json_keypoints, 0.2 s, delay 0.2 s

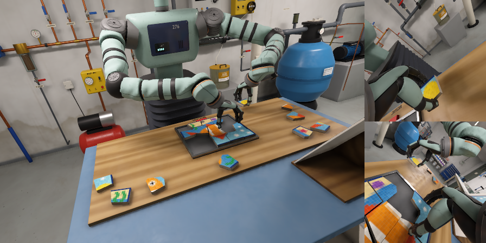R 448 98 66, 1 8 -100, -1 100 8, 66, tips 13 0 105, 18 78 105, 4 78 105. L 312 258 66, 0 0 -100, 98 18 0, 40, tips 13 -11 104, 18 -63 105, 3 -65 106. Base. Camera 999 -242 434, -85 24 -48, 33 94 -10
{"right": {"points": [446.9, 89.4, 185.4, 448.3, 55.8, 62.6, 447.5, 141.1, 69.0], "thumb": [12.9, 0.0, 104.7], "index": [17.8, 78.1, 105.3], "middle": [3.6, 78.1, 105.3]}, "left": {"points": [311.6, 258.6, 186.0, 341.3, 263.8, 66.1, 282.5, 252.9, 66.0], "thumb": [12.6, -11.3, 104.1], "index": [18.1, -62.9, 105.3], "middle": [3.1, -64.5, 105.6]}, "base": [0.0, 0.0, 0.000]}

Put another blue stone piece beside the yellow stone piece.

{"right": {"points": [465.0, -18.5, 185.9, 466.3, -58.5, 65.0, 463.6, 27.0, 66.9], "thumb": [12.9, 0.2, 104.8], "index": [17.8, 78.4, 105.3], "middle": [3.6, 78.5, 105.3]}, "left": {"points": [355.6, 183.0, 186.0, 374.9, 194.8, 66.1, 336.2, 171.7, 66.0], "thumb": [12.8, -17.5, 103.5], "index": [17.9, -59.8, 104.8], "middle": [3.2, -62.2, 104.9]}, "base": [0.0, -0.1, 0.000]}
